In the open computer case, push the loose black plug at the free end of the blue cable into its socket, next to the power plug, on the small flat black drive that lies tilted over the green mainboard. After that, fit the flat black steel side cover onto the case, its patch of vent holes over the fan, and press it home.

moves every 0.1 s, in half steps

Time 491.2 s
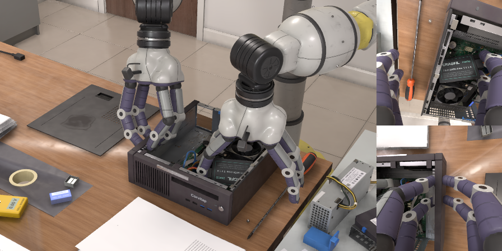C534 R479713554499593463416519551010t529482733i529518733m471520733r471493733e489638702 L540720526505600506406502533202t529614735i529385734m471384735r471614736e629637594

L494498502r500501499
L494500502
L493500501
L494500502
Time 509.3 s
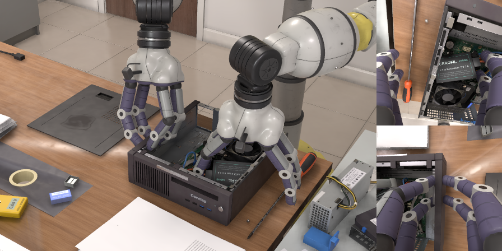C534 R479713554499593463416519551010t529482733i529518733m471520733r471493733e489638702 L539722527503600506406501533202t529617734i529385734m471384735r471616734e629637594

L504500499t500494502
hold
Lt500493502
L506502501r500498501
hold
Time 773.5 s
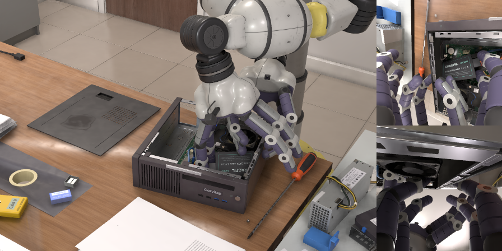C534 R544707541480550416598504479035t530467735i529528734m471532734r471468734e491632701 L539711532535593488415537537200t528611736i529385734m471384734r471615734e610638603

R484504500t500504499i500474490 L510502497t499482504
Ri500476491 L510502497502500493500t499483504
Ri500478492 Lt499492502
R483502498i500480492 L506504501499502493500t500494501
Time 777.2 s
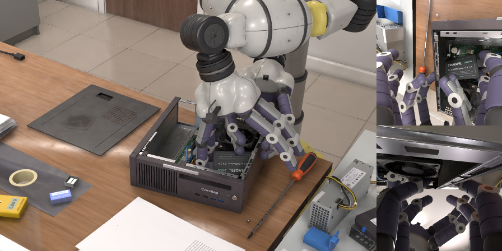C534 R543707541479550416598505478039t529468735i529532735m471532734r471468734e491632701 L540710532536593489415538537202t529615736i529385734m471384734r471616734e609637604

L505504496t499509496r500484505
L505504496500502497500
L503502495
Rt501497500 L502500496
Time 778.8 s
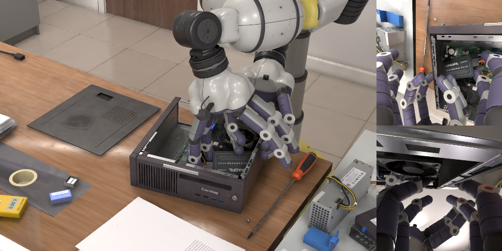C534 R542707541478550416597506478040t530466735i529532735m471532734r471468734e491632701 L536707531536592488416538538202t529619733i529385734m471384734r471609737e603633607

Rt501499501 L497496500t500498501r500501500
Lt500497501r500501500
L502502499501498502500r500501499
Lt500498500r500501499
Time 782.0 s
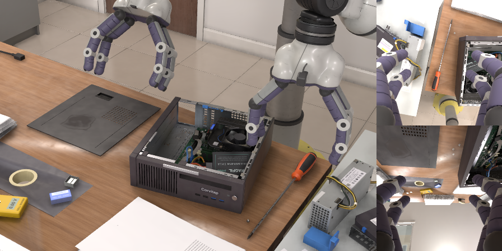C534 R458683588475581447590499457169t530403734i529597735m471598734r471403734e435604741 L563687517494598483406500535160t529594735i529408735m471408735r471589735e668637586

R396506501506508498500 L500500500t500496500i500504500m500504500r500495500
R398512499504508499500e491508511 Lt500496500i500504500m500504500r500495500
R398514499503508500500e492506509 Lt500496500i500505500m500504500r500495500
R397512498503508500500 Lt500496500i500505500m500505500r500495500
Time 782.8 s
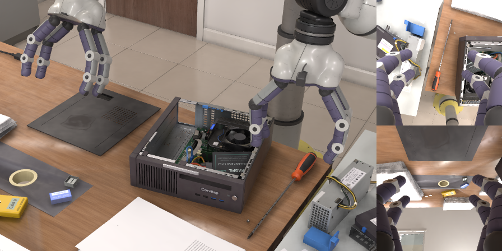C534 R417688588475586455587499450169t530403734i529597735m471598734r471402734e432610744 L563687517494598483406500535138t529583735i529420735m471419735r471577734e668637586

Lt500496500i500505500m500505500r500495500
Lt500496500i500505500m500505500r500495500
Lt500496500i500505500m500505500r500495500
Lt500496500i500505500m500505500r500495500
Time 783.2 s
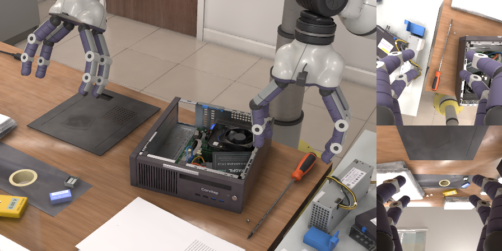C534 R417688588473585455586500449169t530403734i529597735m471598734r471402734e432610744 L563687517494598483406500535127t529578735i529426735m471425735r471571734e668637586

Lt500496500i500505500m500505500r500495500
Lt500496500i500505500m500505500r500495500
Lt500496500i500505500m500505500r500495500
Lt500495500i500505500m500505500r500495500
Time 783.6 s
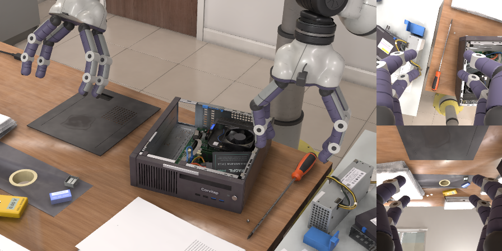C534 R417688588473585455586500449169t530403734i529597735m471598734r471402734e432610744 L563687517494598483406500535116t529573734i529431735m471431735r471565734e668637586

Lt500495500i500505500m500505500r500495500
Lt500495500i500505500m500505500r500495500
Lt500495500i500505500m500505500r500495500
Lt500495500i500505500m500505500r500495500
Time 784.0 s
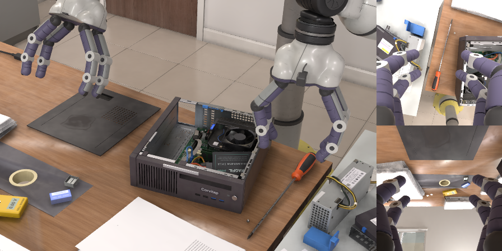C534 R417688588473585455586500449169t530403734i529597735m471598734r471402734e432610744 L563687517494598483406500535104t529566734i529437735m471436735r471559734e668637586

Lt500495500i500505500m500505500r500495500
Lt500495500i500505500m500505500r500495500
Lt500495500i500505500m500505500r500495500
Lt500495500i500505500m500505500r500495500
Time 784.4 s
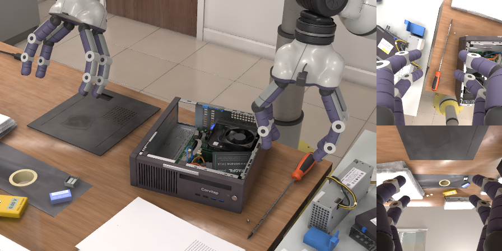C534 R417688588473585455586500449169t530403734i529597735m471598734r471402734e432610744 L563687517494598483406500535091t529560734i529443735m471442735r471553734e668637586

Lt500495500i500505500m500505500r500495500
Lt500495500i500505500m500505500r500495500
Lt500495500i500505500m500505500r500495500
Lt500495500i500505500m500505500r500495500
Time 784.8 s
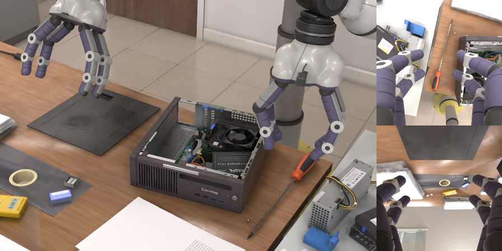C534 R417688588473585455586500449169t530403734i529597735m471598734r471402734e432610744 L563687517494598483406500535079t529554735i529449735m471448735r471547735e668637586

Lt500495500i500505500m500505500r500495500
Lt500495500i500505500m500505500r500495500
Lt500495500i500505500m500505500r500495500
Lt500495500i500505500m500505500r500495500
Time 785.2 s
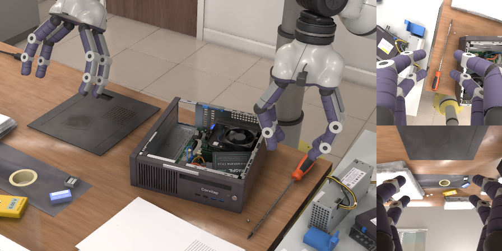C534 R417688588473585455586500449169t530403734i529597735m471598734r471402734e432610744 L563687517494598483406500535067t529547735i529455735m471454735r471541734e668637586

Lt500495500i500505500m500505500r500495500
Lt500495500i500505500m500505500r500495500
Lt500495500i500505500m500505500r500495500
Lt500495500i500505500m500505500r500495500
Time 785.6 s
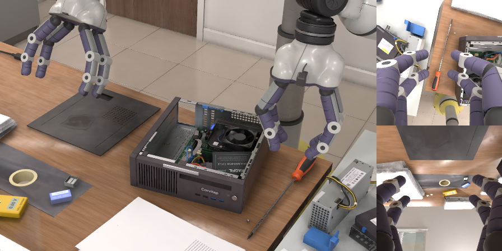C534 R417688588473585455586500449169t530403734i529597735m471598734r471402734e432610744 L563687517494598483406500535054t529540734i529461735m471460735r471535734e668637586

Lt500495500i500505500m500505500r500495500
Lt500495500i500505500m500505500r500495500
Lt500495500i500505500m500505500r500495500
Lt500495500i500505500m500505500r500495500
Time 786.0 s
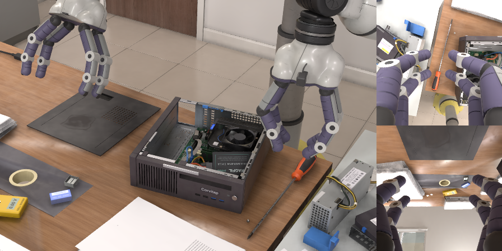C534 R417688588473585455586500449169t530403734i529597735m471598734r471402734e432610744 L563687517494598483406500535041t529534734i529467735m471466735r471529734e668637586

Lt500495500i500505500m500505500r500495500
Lt500495500i500505500m500505500r500495500
Lt500495500i500505500m500505500r500495500
Lt500495500i500505500m500505500r500495500
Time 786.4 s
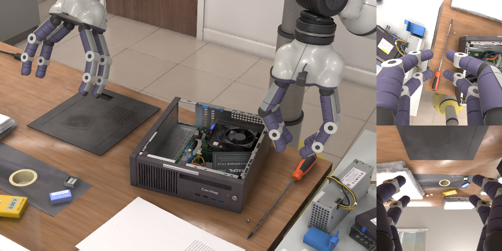C534 R417688588473585455586500449169t530403734i529597735m471598734r471402734e432610744 L563687517494598483406500535028t529527734i529473735m471472735r471523734e668637586

Lt500495500i500505500m500505500r500495500
Lt500495500i500505500m500505500r500495500
Lt500495500i500505500m500505500r500495500
Lt500495500i500505500m500505500r500495500
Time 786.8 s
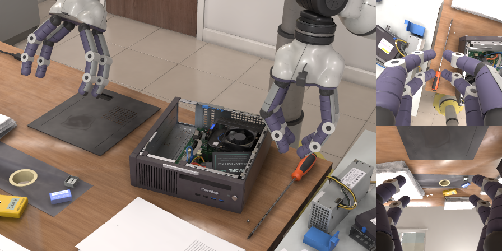C534 R417688588473585455586500449169t530403734i529597735m471598734r471402734e432610744 L563687517494598483406500535015t529520734i529479735m471479735r471517735e668637586

Lt500495500i500505500m500505500r500495500
Lt500496500i500505500m500505500r500495500
Lt500496500i500505500m500505500r500495500
Lt500496500i500505500m500505500r500496500
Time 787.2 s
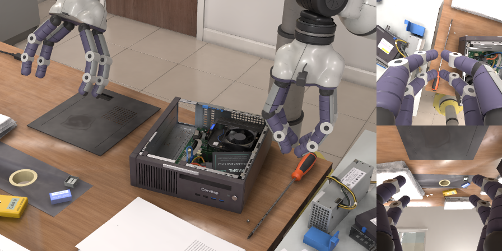C534 R417688588473585455586500449169t530403734i529597735m471598734r471402734e432610744 L563687517494598483406500535004t529515734i529485735m471485735r471511735e668637586

R499504496 Lt500496500i500505500m500505500r500497500
R488528471 Lt500496500i500505500m500505500
R476554447e540534445 Lt500498499i500504498m500505498r500495498
R476568440500502500500e549540441 Lt500488495i500518492m500518492r500481492
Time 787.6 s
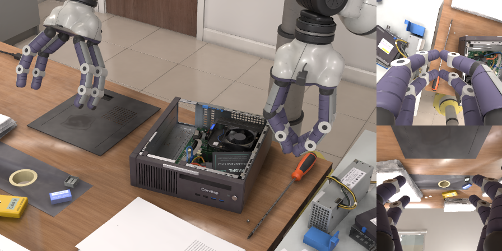C534 R414696580474586456586500449169t530403734i529597735m471598734r471402734e437614737 L563687517494598483406500535000t529512734i529489734m471488735r471510735e668637586

R479562450e546538449 Lt500492497i500512495m500512495r500487495
R483556457 Lt500498499i500504498m500505498r500495498
R483560464 Lt500499499i500503499m500504498r500497498
R488560473 Lm500504498
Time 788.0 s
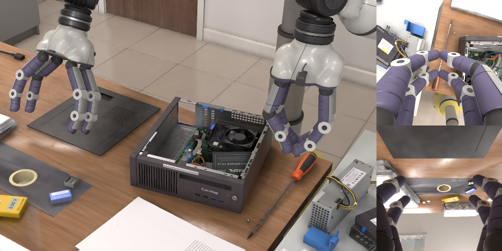C534 R411709572474586456586499449169t530403734i529597735m471598734r471402734e448623726 L563687517494598483406500535000t529512734i529490734m471488735r471510735e668637586

R493554482497502505500 Lm500504498
R497548490 Lt500498499
R499550496497502503500 Lm500503498r500496498
R500554500 L500502500
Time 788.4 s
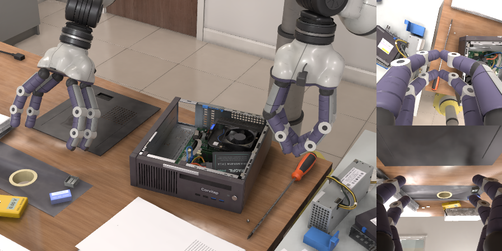C534 R410720570473585455585500448169t530403734i529597735m471598734r471402734e452630723 L563687517494598483406500535000t529512734i529490734m471487734r471510734e668637586

R498546501
R501526502 Li500503499r500497499
hold
hold
hold
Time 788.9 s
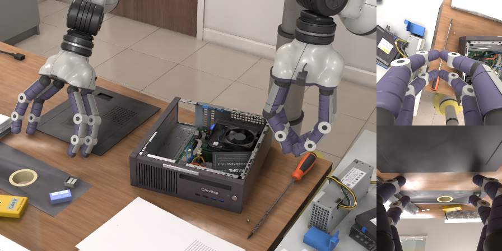C534 R410724570473585455585500448169t530403734i529597734m471598734r471402734e452633723 L563687518494598483406500535000t529512734i529490734m471487734r471510734e668637586

R510508515e480488517
R521508535t500499500
R527508545 Lm500503499
R527508548
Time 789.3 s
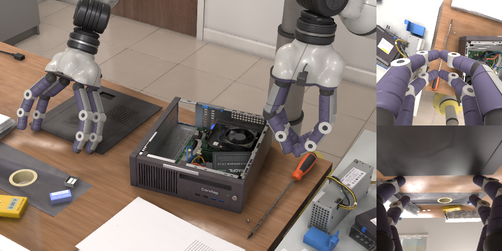C534 R413724574472584454585500447171t529402734i529598734m471598734r471402734e444630730 L563687518494598483406500535000t529512734i529490734m471487734r471510734e668637586

R527508545
R526508544 Lr500498499
R527508545e472486529
R527510545
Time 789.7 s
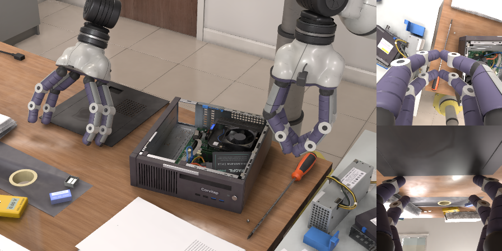C534 R419724585471584453585500447171t529402734i529598734m471598734r471402734e436627739 L563687518494598483406500535000t529512734i529490734m471487734r471510734e668637586

R528510547t501501501i500499501 Lt500499499
R526510544
R517510527
R506510510 Li500502499
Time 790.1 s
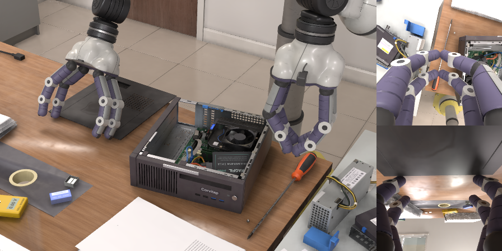C534 R423724592471584453585500447171t529402735i529599735m471598734r471402734e431626745 L563687518494598483406500535000t529513734i529490734m471487734r471510734e668637586

hold
hold
R504476505502500499500t501506499i500494500m500493500r500506500
R505444509499502498500t500512500i500489500m500487501r500512500e489466512 Lr500497499
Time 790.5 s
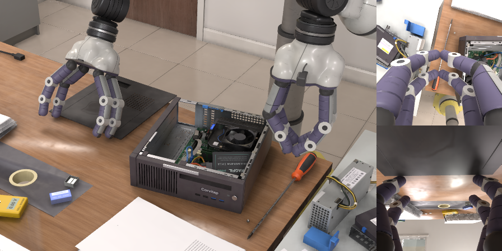C534 R424723593472585454585500448170t529403735i529598735m471598734r471403734e431625745 L563687518494598483406500535000t529513734i529490734m471487734r471510734e668637586

R507434515492504496500i500489499m500487500r500512500e477464529
R513450525485506492500t500507500i500489500m500487500r500513500e468480545 Lt500498500
R516466531481508487500i500488500m500488500r500513500 Li500503499
R518472534478510487500t500504499i500487500m500487500r500513500
